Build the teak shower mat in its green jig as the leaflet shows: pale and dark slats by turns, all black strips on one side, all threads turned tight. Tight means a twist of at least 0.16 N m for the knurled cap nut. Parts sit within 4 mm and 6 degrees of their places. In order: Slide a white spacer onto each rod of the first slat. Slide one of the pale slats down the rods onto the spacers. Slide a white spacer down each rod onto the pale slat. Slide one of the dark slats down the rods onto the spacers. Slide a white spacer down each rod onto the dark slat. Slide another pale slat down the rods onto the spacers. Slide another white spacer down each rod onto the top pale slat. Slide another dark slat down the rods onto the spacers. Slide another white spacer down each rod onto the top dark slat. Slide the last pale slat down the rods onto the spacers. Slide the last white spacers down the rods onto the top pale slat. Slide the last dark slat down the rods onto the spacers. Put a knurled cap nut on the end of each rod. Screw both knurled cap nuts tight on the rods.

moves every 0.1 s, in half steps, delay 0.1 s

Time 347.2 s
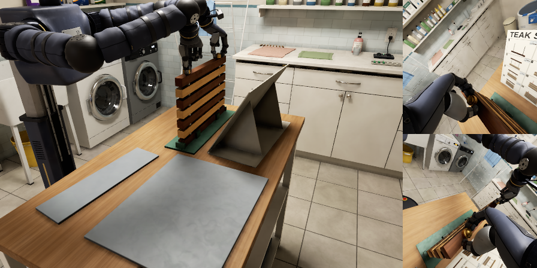C527 R489563500500600500503500600022t515528624i524566625m507565625r490541566l479540559e429535434 L521563563500600500427500432022t515472625i524434626m506436626r490459566l479461560e458522613

Rt500504500i500499500m500496500 Li500502499
Rt500504500i500501500m500495500 Lt500494498i499503499m500504498r500500499l500500499
Rt500505500i500501500m500495500 Lt501488496i499504498m499506497r500500497l500500497
Rt501503499i499498500m499499499 Lt501486496i499505499m499507497l501500497
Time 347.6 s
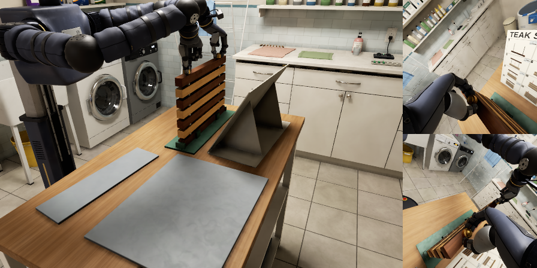C527 R489562500500600500503500600021t515530625i524567625m507564626r490541566l479540559e429535434 L521563562500600500427500432019t515471624i523438625m506437625r490460565l479461558e458522613

Rt501509497i499494499m499496498r500500498l500500498 Lr500500497
Rt501514496i499492498m499494497r500500497 Lm500507497r500500497l501499497
R498500501500504500500t501511497i500494499m500495498l501500497 L499498503500502500500
R498500501498530501500t501508498i500496499m500497499r500500497 L501500502500530500500r500500497l500500498
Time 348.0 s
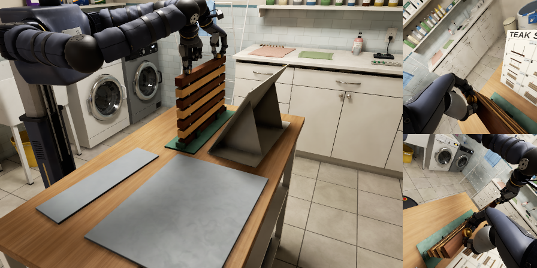C527 R489563500500600500504500600018t515531624i524565625m506563625r490540563l479540557e428535434 L521563562500600500426500432018t515470624i523438625m506437625r490460561l479460555e458522613

R500500500498560501500r500500497l501501498 L501500502500562500500r500500497l500500498
R498500501499580498500i499496499l500500498e464482454 L499498503498582501500e473504572
R499500503499588498500t502510497i499495499m500495498r500500497l500500498 L499500503498592501500r500499497l500499498
R499500503500592500500t502511497l500500498 L499500503500594500500
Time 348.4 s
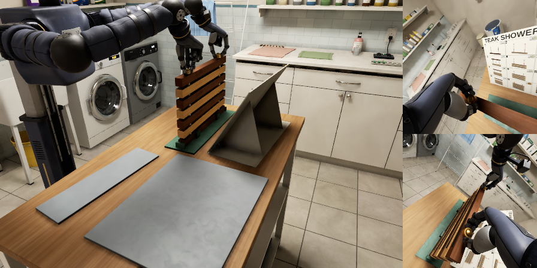C527 R489563499500600499556501583017t514531624i524565625m506563625r490540560l479540554e422532426 L520563562499600500401499483018t516470624i523438625m506437625r490459558l479460553e454524627

R501500502502592499500t502512496i499494498r500501497l500501498 L501500502500594500500
R501500502502592499500t503513496i499493498m500494498l500501498e504484505 L501500502497594499500t498487496i499505498m500506498r499499499l500499499e479518539
R501500502500592500500r500501498 L501500502497594499500
R503500501500590500500r500501498l500501499 L503500501497592499500
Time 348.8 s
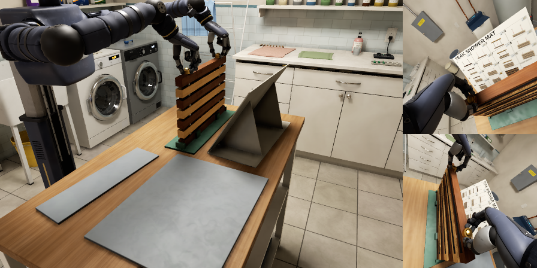C527 R489563499500600500596500527017t514531624i524564625m506562625r490541557l479541552e422527426 L520563562499600501414499551017t516470624i523438625m506437625r490458556l478459551e449528635

R503500501500588500500 L503500501498590501500i500505499m500507498r500498499l500499500
R503500501501590502500e539472558 L503500501500590500500
R503500501499588503500r499501499 L503500501500590500500
R501500502498582501500e535476565 L501500502498586501500
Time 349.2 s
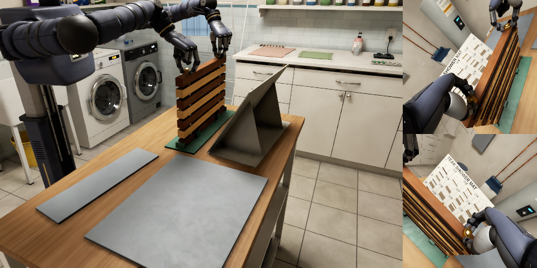C527 R489563499500600501592500461017t514531624i524564625m506562625r490542556l478542551e429522437 L521563563500600501466499594017t516469624i524438625m506436626r490457556l478458551e453532630

R501500502498562501500 L500500500498564501500
R501500502499530503500 L500500500498528501500
L500500500500506500500
Rt505514496
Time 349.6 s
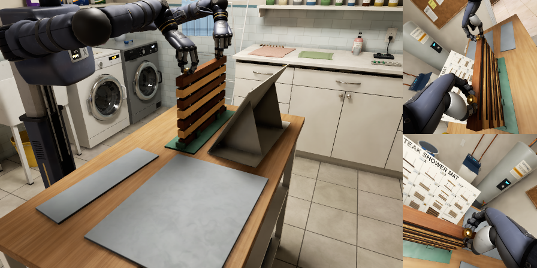C527 R489563500500600500578500437017t513531624i524564625m506562625r490543556l478542551e433520444 L521563563500600500494500600017t515469624i524438625m506436626r490457556l478458551e456533623

hold
Rt502507498i499497499m500497499 L500500500t499494498i499502499m500504498
R501500502500500500500t499500500i500499500m500500501 Lt499500500i500501500m500501500
Rt499499500i500501500m500502500 Lt500501500i500498500m500498500
Rt500498500i500503500m500503500 Lt500502500i500497500m500497500
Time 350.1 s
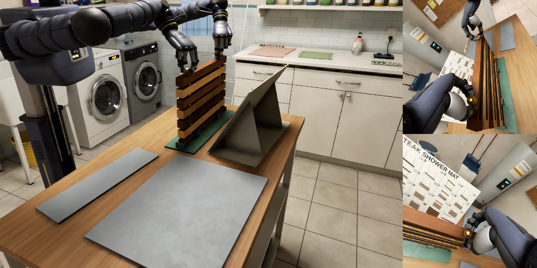C527 R489563500500600500578500437019t513529624i524565625m506563625r490543556l478542551e433520444 L520563563500600500494500600020t515471624i524437625m506436626r490457556l478458551e456533623

R500500500t500497500i500504500m500504500 Lt500503500i500496500m500496500
Rt501493500i500506500m500508500r500499502l500499501 Lt500507500i500493500m500493500r500501502l500501501
Rt502493500m500506500r500498506l500500503 Lr500502505l501502505
Rm500504500r500499504l500499504 Lt500503500i500496500r500501504l500501503
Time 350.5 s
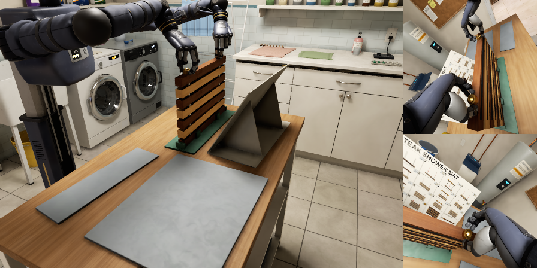C527 R489563500500600500578500437032t514523624i524571625m506571625r490541558l478541552e433520444 L521563563500600500494500600033t515477624i524430625m507429626r490458558l478459553e456533623

Rt501498500r500499503l501497504 Lt500501500i500498500r500502506l501502505
Rt501500500r500499505l501498504 Lr500501505l501501504
R500498500500482500500l501499504 L500498500500482500500
R500496500500450500500r500501503 L500496500500450500500r500500502l500500502e481490543
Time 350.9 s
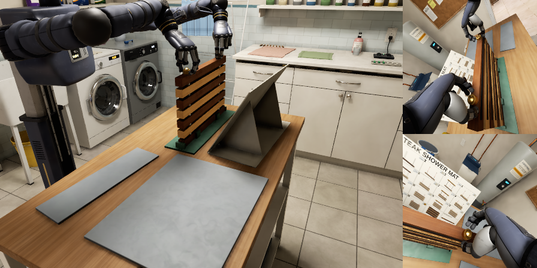C527 R489563500500600500581500442035t515521624i524572625m506571625r490540564l479539558e432520442 L521563563500600500488500599035t515478624i524429625m507428626r490459564l479461558e455533625

R499496498500428500500r500500502 L498496501500426500500r500500502
R497496499500416500500r500500501l500500501 L496496500500416500500l500500501
R497498499500412500500 L497498497499412498500
R499502498502410499500e464522450 L501500497499410498500
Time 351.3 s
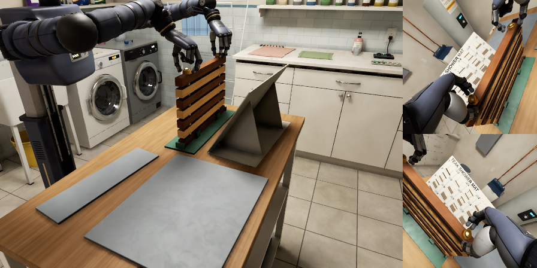C527 R489562500499600499600501498035t515521624i524572625m506571625r490540566l478539559e425524430 L520562563500600501433499574035t515478624i524429625m507428626r490459566l479461559e450529635

R502502499503410501500 L502500499498410501500
R500500500503410501500 L500498500498410501500e510492483
R500500500502408499500 L500498500500408500500
R501500497502408499500 L502500499500406500500
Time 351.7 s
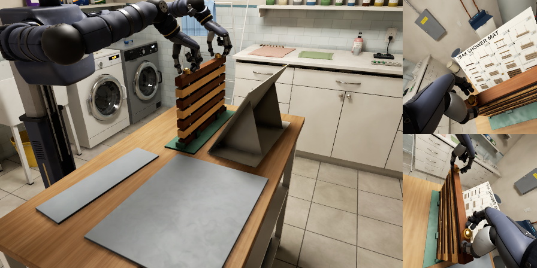C527 R489562500500600499578501563035t515521624i524572625m506571625r490540566l478539560e421529424 L520562563500600500401500515035t515478624i524429625m507428626r490459566l479461559e451527632

R502500499502408499500 L501500497500406500500
R500500500502408499500 L499502498501406502500e528470430
R500502500500414500500 L500504500501412502500
R500504500500426500500 L501502502503426501500
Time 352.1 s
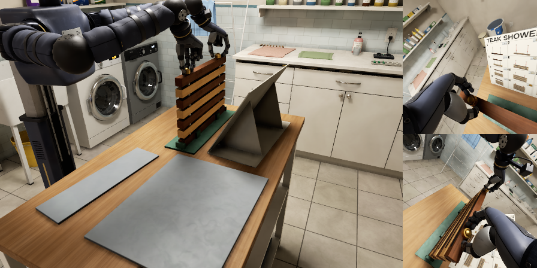C527 R489562499500600500521500598035t515522624i524572625m506571625r490540566l478539560e426535431 L521562562500600499415500448035t515478624i524429625m507428626r490459566l479461559e457522619

R499502503500458500500 L498504501503458501500
R501502502500488500500 L498502501501486502500
R498498501500498500500
hold
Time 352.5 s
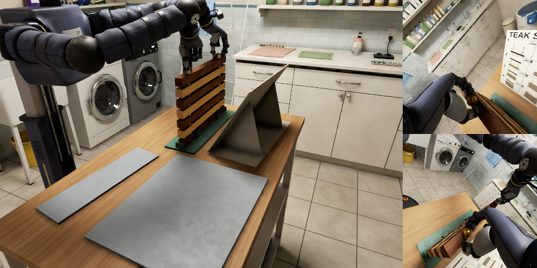C527 R489563500500600500501500600035t515522624i524572625m506572625r490540566l478539560e429536435 L521563563500600500426500432035t515478624i524429625m507428626r490459566l479461559e458522613

R500500500
Rm500499500 Lm500502499
Rt500509500i500491500m500491500 Lt500491500i500508500m500510499
Rt500502500i500499500m500499500 Lt500498500i499500500m500502500
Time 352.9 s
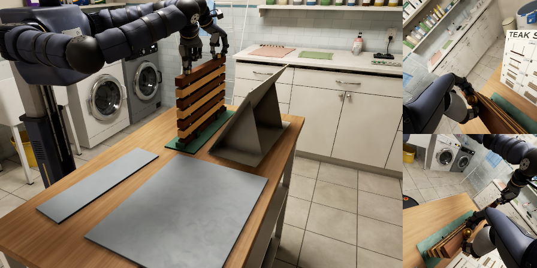C527 R489563500500600500502500600031t515523624i524570625m506569625r490540566l478539560e429536435 L521563563499600500426500433031t515477624i524430625m507431625r490459566l479461559e458522613

Rt500507499i499497500m500497499r500500499l501500499 Lt500493499i499502500m500503500r500500498l500500499
Rt500503500i500495500m500495500r500500501l501500500 Lt500501500i500504500m500504500r500501500l501500500
Ri500495500m500495500 Lt500502500i501504500m500505500
Rt500502501i500495500m500496500r500500501 Li501504500m500505500r500500501l500500501
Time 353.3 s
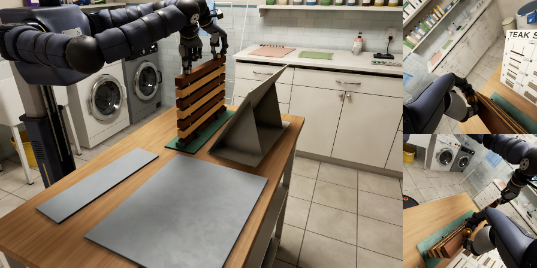C527 R489563500500600500502500600021t515528624i524565626m506564626r490540566l479539559e429536435 L521563563499600500426500433024t515474624i524435625m507436625r490460566l479461559e458522613

Rt500502499i499499499m500500499r500500499 Li500504500m499500500
Rt501508498i499496499m500497499r500500497l500500498 Lt500495499i499501500m500502499r500500499l500500499
Rt501513496i499494498m500495498l500500497 Lt501489498i499503499m500504498r500500497l500500497
Rr500500497 Lt501485496i499504498m500507497l501500497
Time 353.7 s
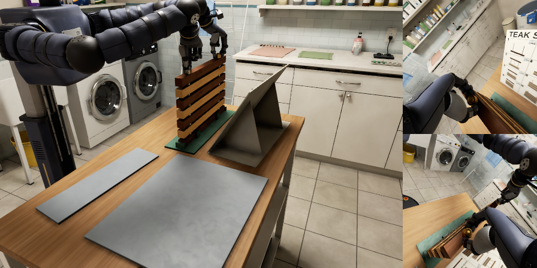C527 R489563500500600500502500600018t515530624i524564625m506563625r490540564l479539558e429536435 L521563563499600500426499433020t515472624i523437625m506437625r490460565l479461558e458522613

Rt501513497i499492498m500494498r500500497l501501497 Lt501488497r500500497
Rr500500497 Li500505499r500500497l501499498
R500500500500522500500r500500497l501501498 L500498500500520500500t500491498i500503499l501500498
R500500500500554500500r500500497l500500498e473490461 L500498500500552500500t500493499i500502500m500505499r500500497l500500498
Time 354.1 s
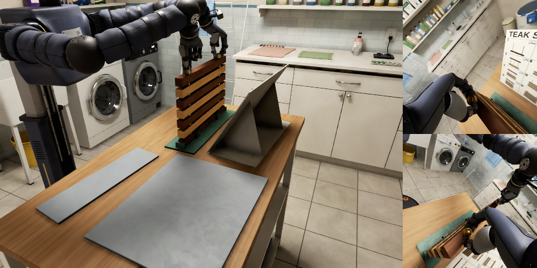C527 R490563500500600500508500600017t515530624i524563625m507562625r490540561l479540555e428536433 L521563563499600500422499437018t516471623i524438625m506438625r490460561l479460555e458522615

R497500499500576500500 L498500501500576500500r500500497l500500498
R496500502500588500500t503513496r500501497l500500498 L496500502499588498500t500492498l500500498e470510575
R498500501500592500500 L498500501499592498500t500489497i499504498m499506497r500499497l500499498
R500500500500592500500 L500500500500594500500t500488497i499505498m499507497l500499498
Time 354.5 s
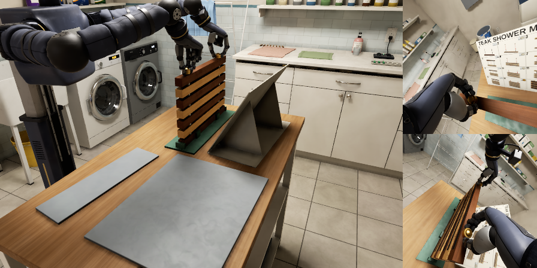C527 R489563500500600500566500575017t515530624i524563625m507562625r490541558l479540552e421531425 L520563563500600501400500496019t516471624i524438625m506438625r490460558l479460553e452525629

R500500500500592500500r500501499l500501499e502480504 L502500499498594501500t499488497
R501500502500592500500e517494519 L501500502498590501500r499499499l500499499
R501500502500592500500 L501500502498590501500
R503500501500592500500r499501499l500501499 L501500502498590501500
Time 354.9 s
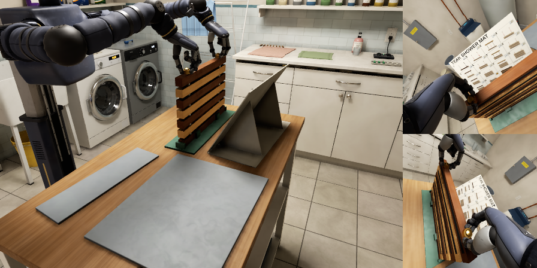C527 R489563500500600500599500515017t515530624i524563625m507562625r490541557l478541551e423528427 L520563562500600501421499562018t516471624i523438624m506438625r490459557l478459551e449529635

R503500501498592501500e538470556 L503500501498592501500r500498499
R501500502498592501500e540464566 L503500501498590501500
R501500502498586501500 L500500500498584501500
R501500502498568501500e527476556 L500500500500568500500
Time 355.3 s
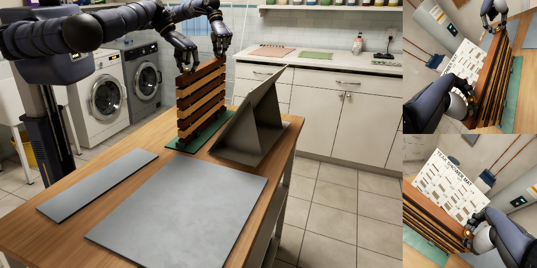C527 R489563500500600500586500449017t515530624i524563625m507562625r490542556l478542551e431522440 L521563563500600500477500597018t516471624i523438625m506438625r490457556l478459551e454533628

R500500500498536501500 L500500500500538500500
hold
Rt503512497i499494498m499496498r500501500
Lt498489497
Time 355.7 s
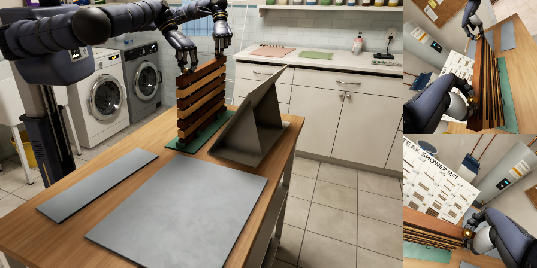C527 R489563500500600500577500436017t515530624i524563625m506562625r490542556l478542551e433520444 L521563563501600500493500600018t516471624i523438625m506438625r490457556l478459551e456533624

hold
Rm500496499
hold
hold
Rt502507498i499497499m500498499 Lt499493498i500503499m500504498
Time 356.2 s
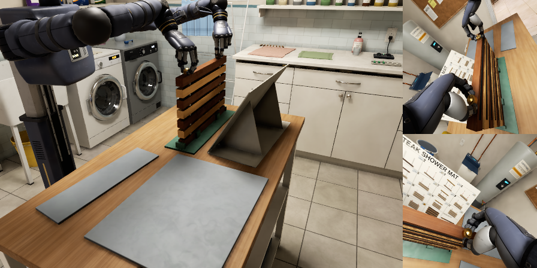C527 R489563500500600500577500437019t515529624i524564625m506562625r490543556l478542551e433520444 L521563563500600500493500600020t516472624i524437625m506437625r490457556l478459551e456533624

Rt500501500i500499500m500499500 Lt500499500i500501500m500501500
Rt500499500i500501500m500501500 Lt500501500i500499500m500499500
Rt500498500i500502500m500503500 Lt500502500i500497500m500498500
Rt500497500i500504500m500504500 Lt500503500i500496500m500496500
Rt500494500i500507500m500507500r500499501l500499501 Lt500506500i500494500m500492500r500501501l500501501
Rt501493500m500507500r500497503 Lt499505500i500495500r500501502l500501504
Rt501496500r500498506l501498505 Lt499503500i500496500r500502506l500501503
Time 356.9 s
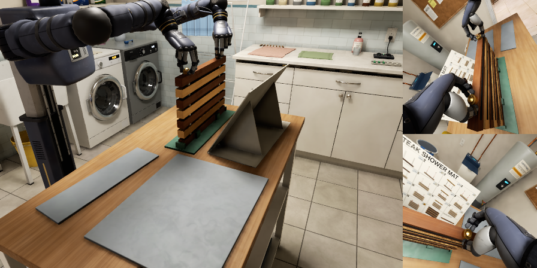C527 R489563500500600500577500437030t514524624i524569625m506568625r490542557l478541551e433520444 L521563563500600500493500600030t516476624i524432625m506431625r490458557l478459552e456533624

Rt500499500l501499504 Lr500501504l501501506
Rr500500503l501499506 Li500499501
R500498500500488500500r500500502 L498498501500488500500r500502503l501501504
R500496500500458500500r500500502l501499503 L498496501500456500500m501500500r500502503
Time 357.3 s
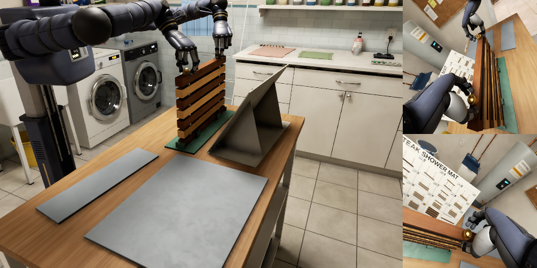C527 R489563500500600500578500438035t515521624i524571625m506572625r490540562l479539557e432520443 L521563563500600500492500600035t515478624i524429625m506428625r490459561l479461558e455533625

R500496500500432500500r500500502l500500502e469502446 L500496500500430500500r500501503e473488554
R497496499500418500500r500500502 L497494499500418500500
R497498497503412501500r500500502 L497496499500412500500r500499501
R499500498503412501500 L499500498499410498500r500499501
